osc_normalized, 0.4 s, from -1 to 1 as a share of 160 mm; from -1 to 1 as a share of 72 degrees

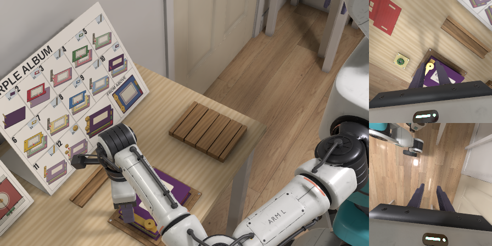R 320 -360 989, 0 0 -100, 100 5 0, 42. L 419 468 874, 0 0 -100, 70 -71 0, 34. Base. Camera -36 867 1915, 37 -51 -77, -80 -59 0

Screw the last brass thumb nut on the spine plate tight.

[0.000, 0.000, 0.000, 0.000, 0.000, 0.000, 0.35, 0.000, 0.000, 0.000, -0.001, -0.001, 0.632, 0.48, 0.000, 0.000, 0.000]
